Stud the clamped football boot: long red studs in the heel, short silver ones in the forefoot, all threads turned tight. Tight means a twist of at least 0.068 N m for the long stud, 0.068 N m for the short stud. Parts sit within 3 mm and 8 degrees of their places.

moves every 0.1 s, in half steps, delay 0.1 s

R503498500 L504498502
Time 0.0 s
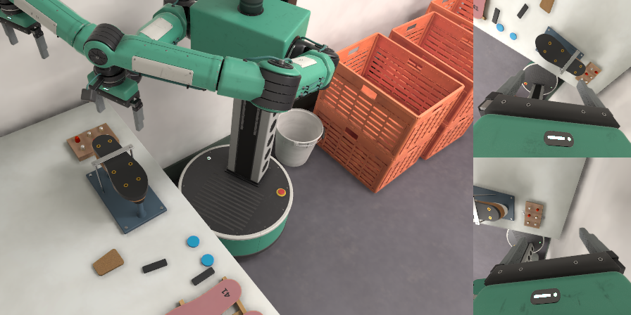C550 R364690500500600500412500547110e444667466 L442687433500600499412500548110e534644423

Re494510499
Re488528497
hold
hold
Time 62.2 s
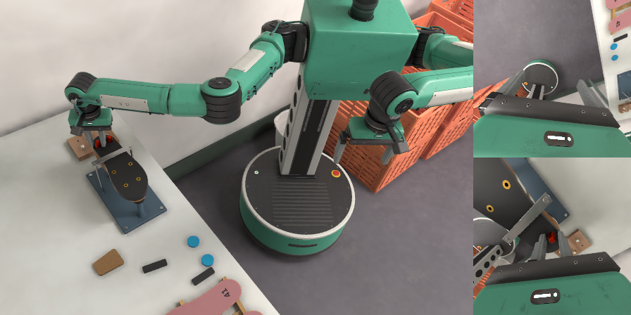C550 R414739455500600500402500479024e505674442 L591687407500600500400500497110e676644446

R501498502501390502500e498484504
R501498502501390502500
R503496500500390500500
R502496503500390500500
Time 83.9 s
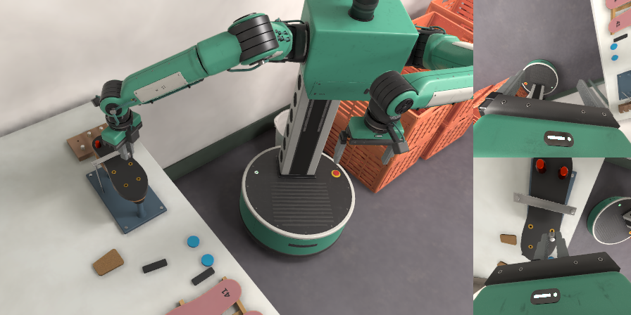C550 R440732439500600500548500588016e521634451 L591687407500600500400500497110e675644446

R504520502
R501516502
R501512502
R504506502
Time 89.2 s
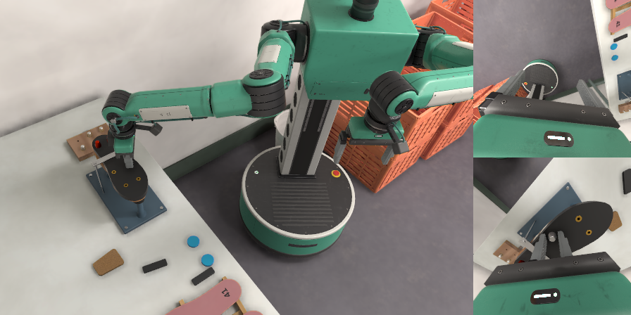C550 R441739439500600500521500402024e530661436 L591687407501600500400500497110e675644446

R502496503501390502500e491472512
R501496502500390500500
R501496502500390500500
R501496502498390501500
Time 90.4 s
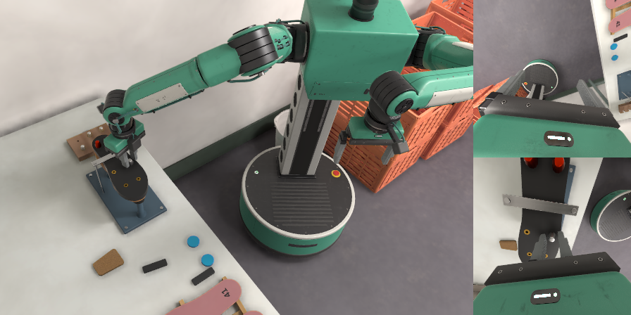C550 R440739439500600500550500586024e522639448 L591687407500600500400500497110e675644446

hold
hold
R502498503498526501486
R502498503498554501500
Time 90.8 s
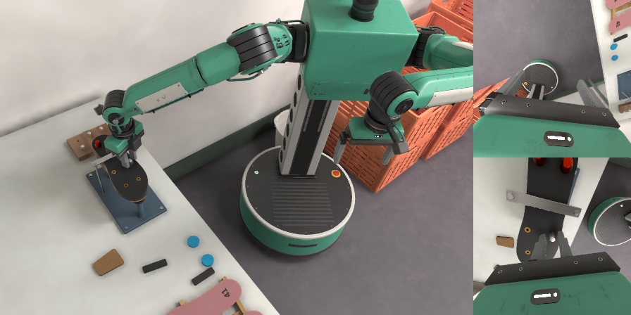C550 R440738439500600500549500587024e521639449 L591687407500600500400500497110e675644446

R502498503500582500500
R502496503500600500500
R501496502500608500500
R501498502500610500500
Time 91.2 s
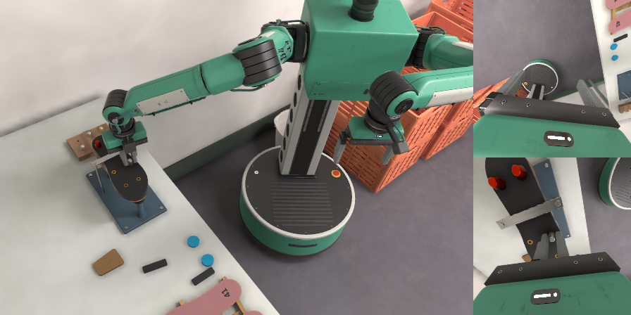C550 R441739439500600500592500539016e525644445 L591687407501600500400501497110e675644446

R501498502500610500490
R501498502500608500500
R501498502500610500500
R501498502500610500500
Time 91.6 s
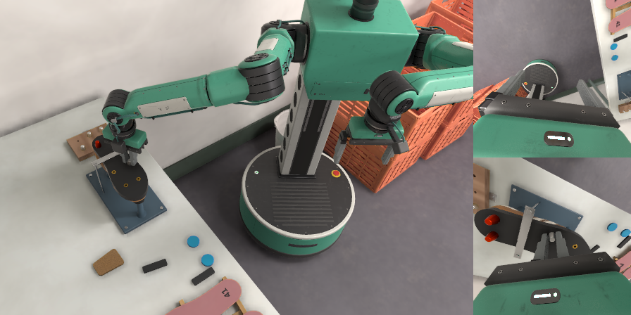C550 R441739439500600500591500458016e528652440 L591687407500600500400500497110e675644446

R501498502500610500500
R501498502500610500500
R500498503500610500500
R500498503500610500500e505526491
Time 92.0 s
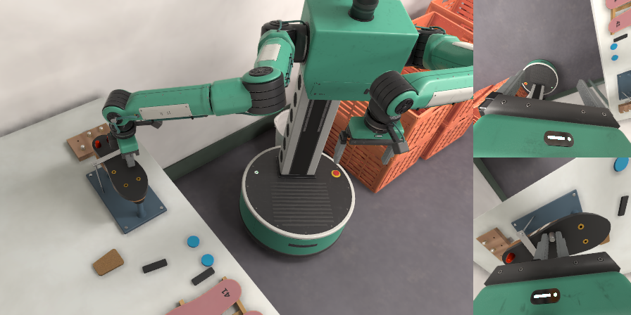C550 R441739439500600499529499404016e530660437 L591687407500600500400500497110e675644446

R500498503500610500500
R500498503500610500500
R501498504500610500500
R501498504500612500500
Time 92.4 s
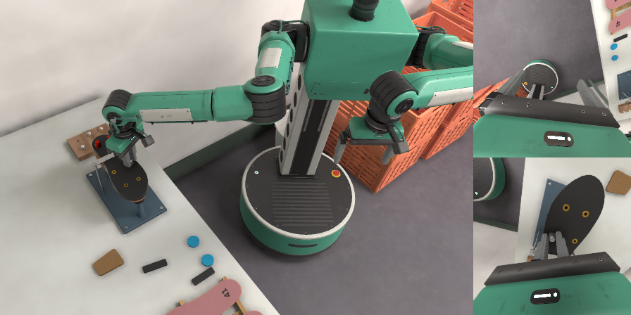C550 R441739439500600499449499414016e531665435 L591687407500600500400500497110e675644446

R501498504502610499500
R501498504502610499500
R501498504500612500500
R502498503500610500500
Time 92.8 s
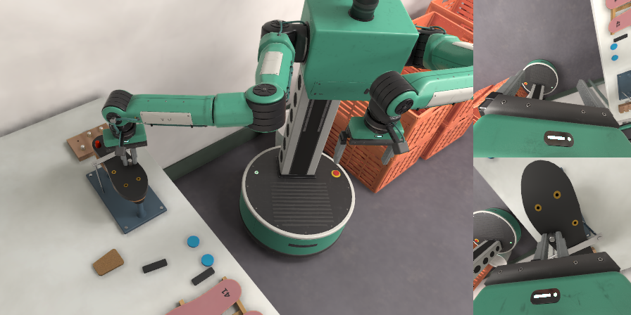C550 R441739439500600499402500481016e532670434 L591687407501600500400500497110e675644446

R504498505500610500500
R504498505500610500500
R504498505500604497500e499512498
R504498505500590497500
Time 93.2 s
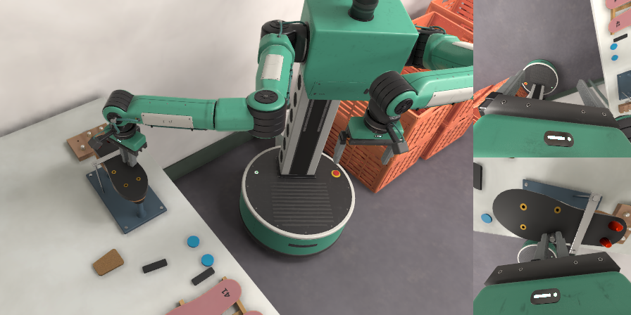C550 R441739439499600499420500559016e533674433 L591687407501600500400501497110e675644446

R504498505500560500500
R504498505500522500510
R504498505500480500508
R504498505502444499500
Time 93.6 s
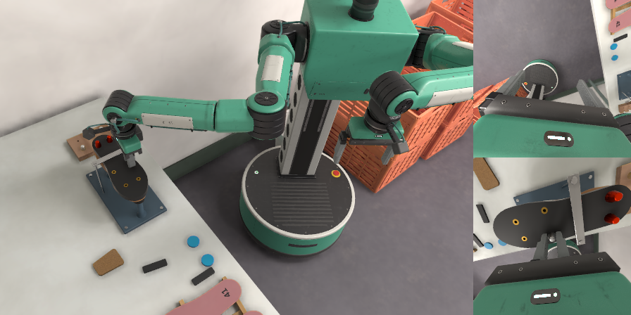C550 R441739439499600500444500583026e533675433 L591687407500600500400500497110e675644446

R501498502502416499500
R501498502500398500500
R501498502500390500500e498480504
R502496503500390500500
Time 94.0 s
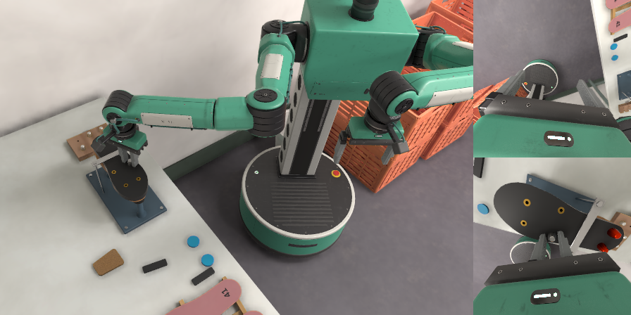C550 R441739439500600500405500530024e533673433 L591687407501600500400500497110e675644446

R502496503500390500500
R502496503500390503500
R503496500500390503500
R503498500500390500500
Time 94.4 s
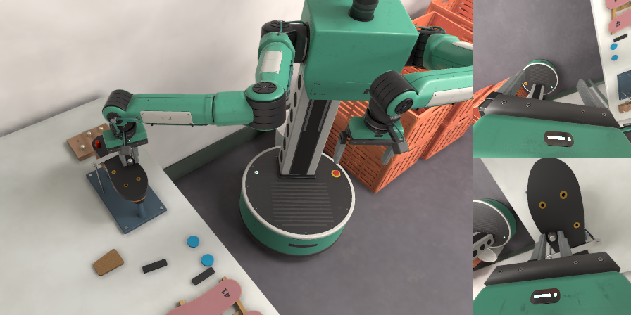C550 R441739439499600499414499449024e532669434 L591687407500600500400500497110e675644446

R501498502500390500500
R500496503500390500500
R502496503501390502500e495478507
R502498503501390502500
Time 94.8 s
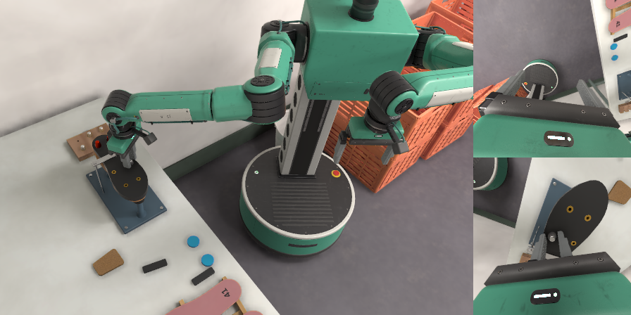C550 R441739439500600500480500402024e531665435 L591687407501600500400500497110e675644446

R502496503498390501500
R501496502500390500500
R501496502500390500500
R501498502500390500500
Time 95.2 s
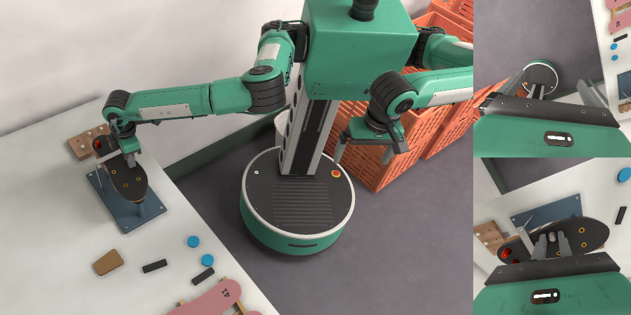C550 R441739439500600500560500420024e530659437 L591687407500600500400500497110e675644446

R502496503498390501500e488468514
R502496503498390501500
R502496503500390500500
R501498502500390500500
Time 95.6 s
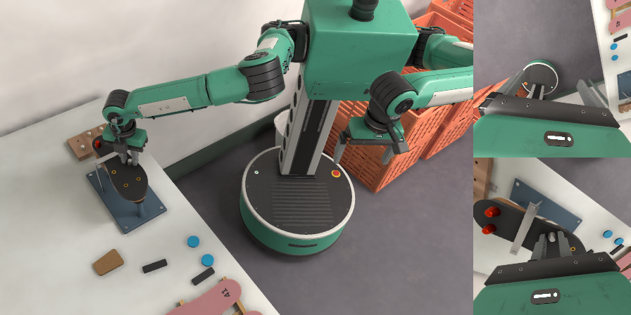C550 R441739439500600500600500490024e528652440 L591687407500600500400500497110e675644446

R501496502500390500500
R502496503500390500500
R503496500500396500500
R501496502498408501500
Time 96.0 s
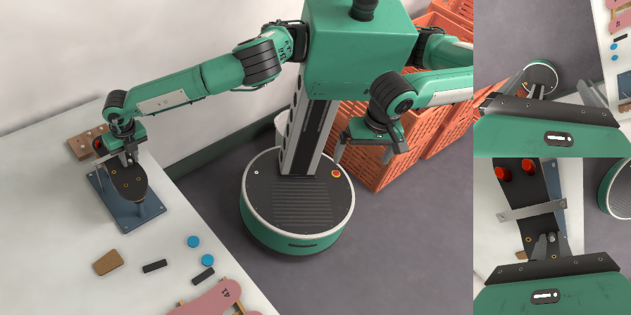C550 R441739439500600500574500567024e524644445 L591687407500600500400500497110e675644446

R502498503498444501500
R502498503500482500500
hold
hold
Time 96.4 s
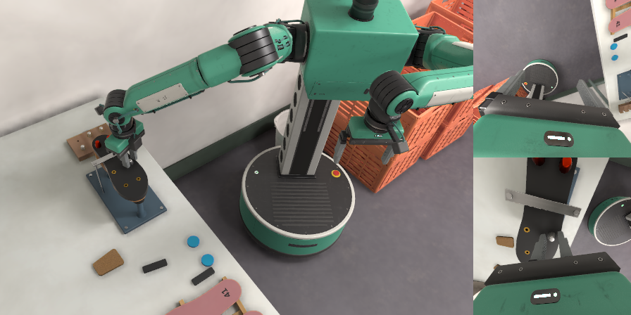C550 R441739439500600500547500588024e522640448 L591687407500600500400500497110e675644446

R502498503500526500486
R502496503500554500500
R502496503500580500500
R502496503500600500500
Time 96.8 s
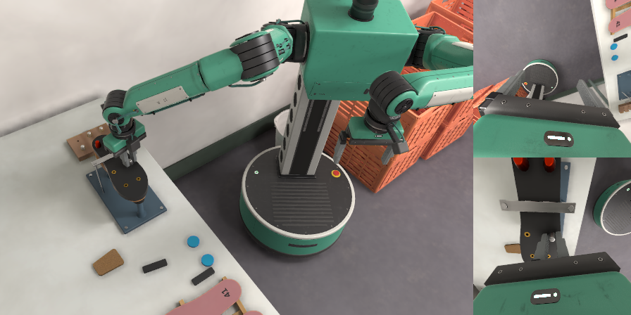C550 R441739439500600500570500572016e523642446 L591687407501600500400501497110e675644446

R502496503500610500500
R502498503500610500493
R502498503500610500500
R502498503500610500500
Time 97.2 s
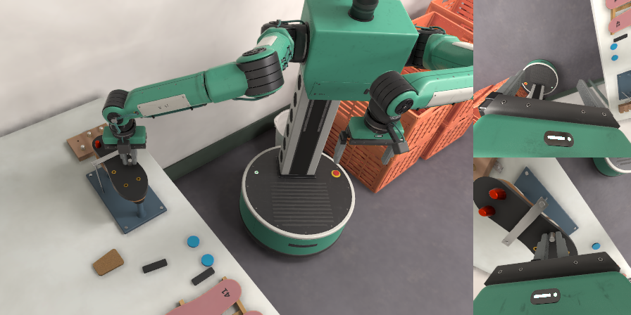C550 R441739439500600499600500498016e527649442 L591687407500600500400500497110e675644446

R501498502500610500500
R502498503502610499500
R502498503502610499500
R502498503500610500500
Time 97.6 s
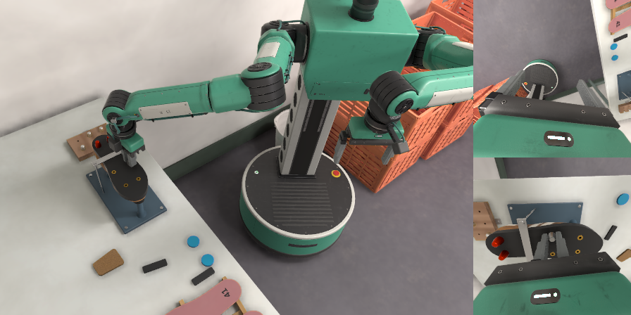C550 R441739439500600500566500425016e529657438 L591687407501600500400500497110e675644446

R502498503500610500500e505526491
R502498503500610500500
R502498503500612500500
R502498503500610500500
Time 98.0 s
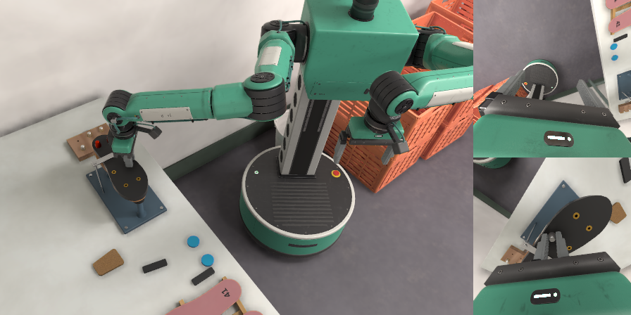C550 R441739439500600500488500401016e531663436 L591687407501600500400500497110e675644446

R502498503500610500500
R502498503500610500500
R502498503499610498500
R502498503499610498500
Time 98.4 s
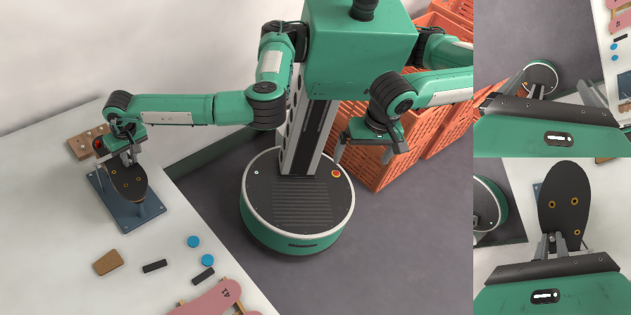C550 R441739439499600500418499443016e532668434 L591687407501600500400501497110e675644446

R504498505500610500500
R504498505500610500500
R504498505499610498500
R504498505499610498500e499512498
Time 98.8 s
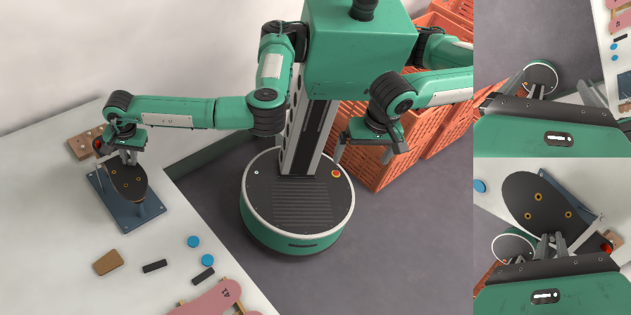C550 R441739439499600499403499522016e533673433 L591687407501600500400501497110e675644446

R504498505500604497500
R504498505500592497500
R505498503502558499500
R505498503500522500510
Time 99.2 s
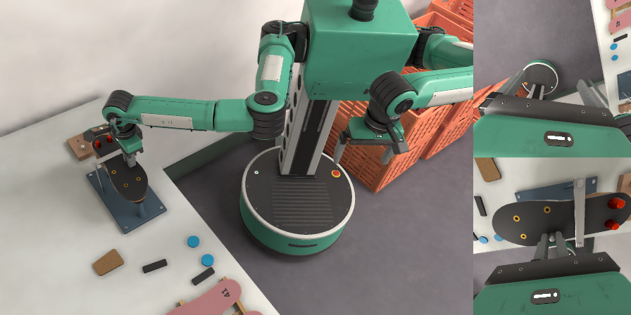C550 R441739439499600500442500581016e533675433 L591687407501600500400500497110e675644446

R505498503500480500508
R502498503500444500500
R501498502500416500500
R501498502500398500500
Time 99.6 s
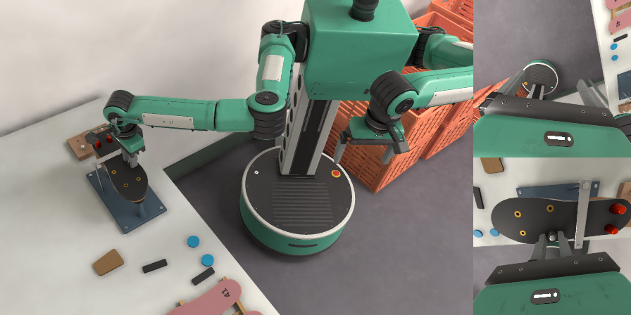C550 R441739439499600500424500565024e533675433 L591687407500600500400500497110e675644446

R501498502500390500500
R500496503501390502500e495482504
R502496503501390502500
R502496503500390500500
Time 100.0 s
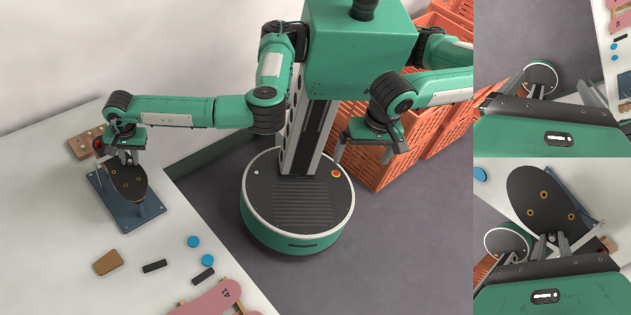C550 R441739439500600500401500489024e532672434 L591687407501600500400501497110e675644446

R501496502500388500500
R501496502501390502500
R502498503501390502500
R504498502500390500500e495478507
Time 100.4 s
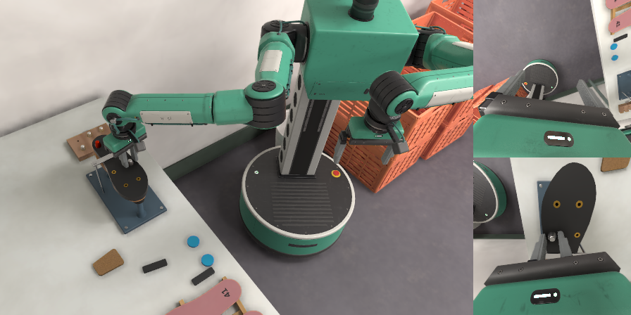C550 R441739439500600500442500419024e532668434 L591687407501600500400500497110e675644446

R501496502500390500500
R501496502498390501500
R501496502498390501500
R502498503500390500500
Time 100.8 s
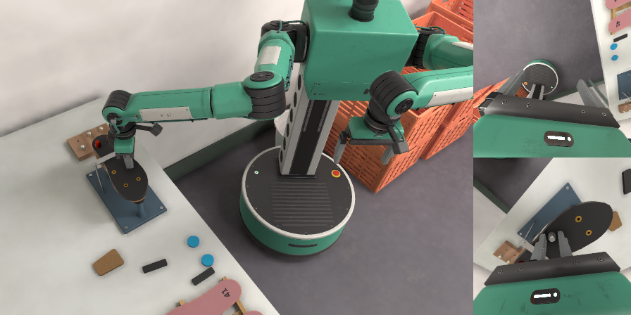C550 R441739439500600500522500402024e531662436 L591687407500600500400500497110e675644446

R501496502500390500500
R501496502501390502500
R502496503498390501500e490470513
R502496503498390501500
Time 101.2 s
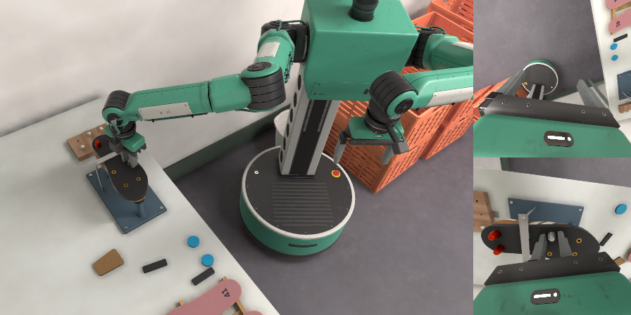C550 R441739439500600500587500451024e529657438 L591687407501600500400500497110e675644446

R502496503500390500500
R501498502500390500500
R501498502500390500500
R501496502500390500500
